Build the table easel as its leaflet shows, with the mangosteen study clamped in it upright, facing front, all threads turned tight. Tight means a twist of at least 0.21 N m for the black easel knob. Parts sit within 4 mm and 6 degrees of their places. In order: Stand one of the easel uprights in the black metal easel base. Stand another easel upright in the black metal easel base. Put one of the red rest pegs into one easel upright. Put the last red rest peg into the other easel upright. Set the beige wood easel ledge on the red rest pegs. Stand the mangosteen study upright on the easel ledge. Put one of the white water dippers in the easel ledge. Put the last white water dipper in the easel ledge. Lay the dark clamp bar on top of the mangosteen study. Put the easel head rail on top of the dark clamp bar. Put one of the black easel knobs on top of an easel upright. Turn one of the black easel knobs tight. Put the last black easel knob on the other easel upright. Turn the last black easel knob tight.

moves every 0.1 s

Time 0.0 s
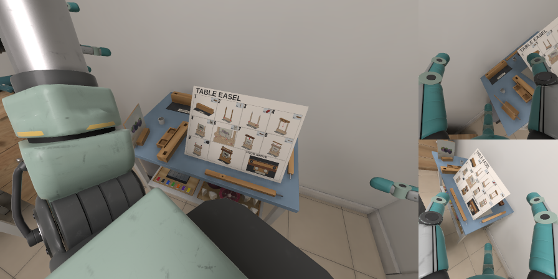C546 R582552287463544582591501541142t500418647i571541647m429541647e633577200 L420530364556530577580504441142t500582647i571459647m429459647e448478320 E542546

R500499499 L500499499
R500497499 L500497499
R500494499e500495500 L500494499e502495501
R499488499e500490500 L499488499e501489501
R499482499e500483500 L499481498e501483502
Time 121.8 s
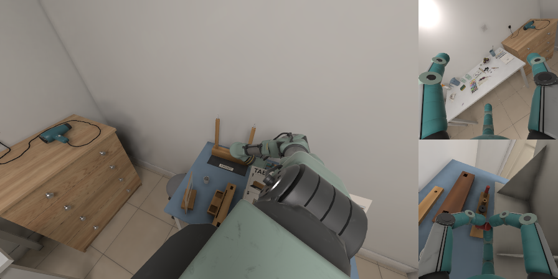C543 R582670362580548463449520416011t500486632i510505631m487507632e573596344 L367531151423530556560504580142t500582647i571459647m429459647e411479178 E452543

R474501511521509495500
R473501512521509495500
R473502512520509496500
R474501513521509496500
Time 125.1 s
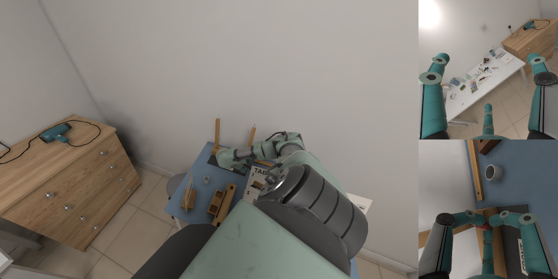C543 R554679395560567544431571487011t500486632i510505631m487507632e570596346 L367531151423530556560504580142t500582647i571459647m429459647e411479178 E452543

R503499502
R501499502
R501499502
R501499502
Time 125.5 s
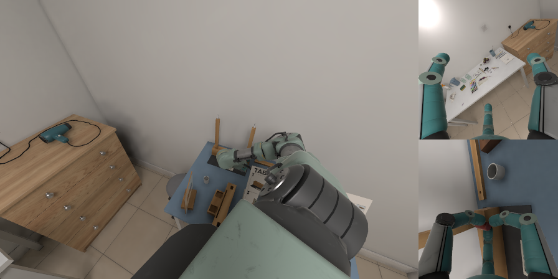C543 R554679396560566546431571487011t500486632i510505631m487507632e570597346 L367531151423530556560504580142t500582647i571459647m429459647e411479178 E452543

R501499502
hold
R501499501
hold
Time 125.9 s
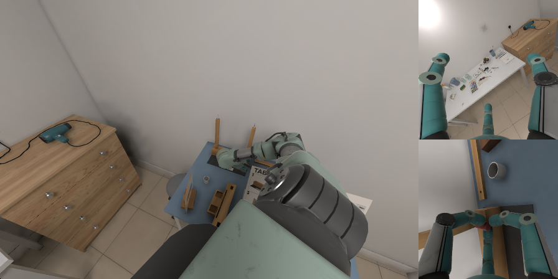C543 R554679397560566546431571487011t500486632i510505631m487507632e570597346 L367531151423530556560504580142t500582647i571459647m429459647e411479178 E452543

hold
R500499500
R500499501
hold
R501499501
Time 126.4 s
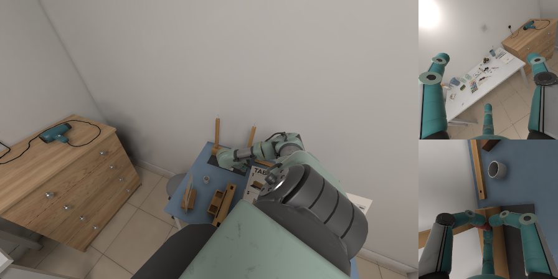C543 R554679397560566546431571487011t500486632i510505631m487507632e569597346 L367531151423530556560504580142t500582647i571459647m429459647e411479178 E452543

R502499502
R503498503
R504498504i499498498m504495496
R501498499t500504498i497497497m505494495
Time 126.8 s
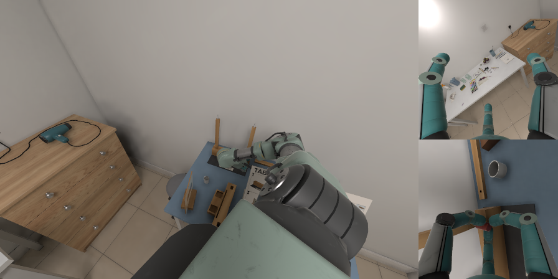C543 R555679398560566546431571487010t500486631i510504631m487508632e569597346 L367531151423530556560504580142t500582647i571459647m429459647e411479178 E452543

Rm504493496
Ri497498498
hold
hold
hold
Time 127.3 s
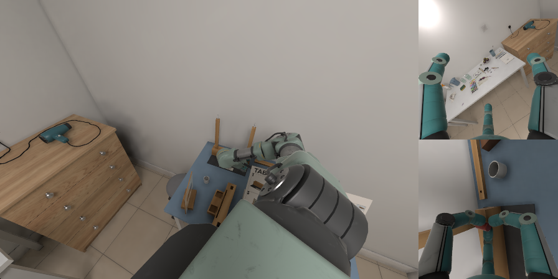C543 R554679397560566546431571487010t500486631i510504630m487507632e569597346 L367531151423530556560504580142t500582647i571459647m429459647e411479178 E452543

R501498498t500503499i499500500m503495498
R500498497
R500499496i499500499
R499499496m503495497
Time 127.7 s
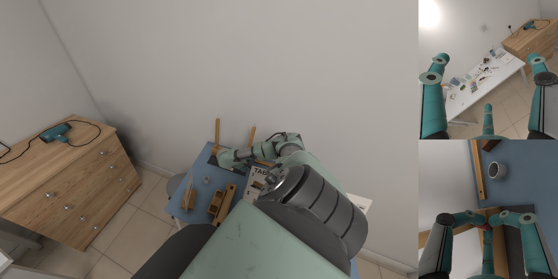C543 R554679397560566546431571487011t500486632i510504631m487507632e570597346 L367531151423530556560504580142t500582647i571459647m429459647e411479178 E452543

R499499496
R499498496
hold
hold
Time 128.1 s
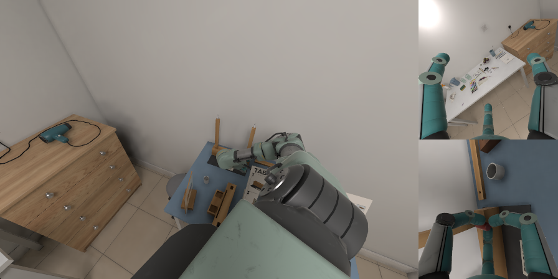C543 R554679396560566546431571487011t500486632i510504630m486507632e570597346 L367531151423530556560504580142t500582647i571459647m429459647e411479178 E452543

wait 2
R500498499499500500500t500504497i498499499m504494496
R501496499496500501500
R501496500495500502500
R502497502496500502500
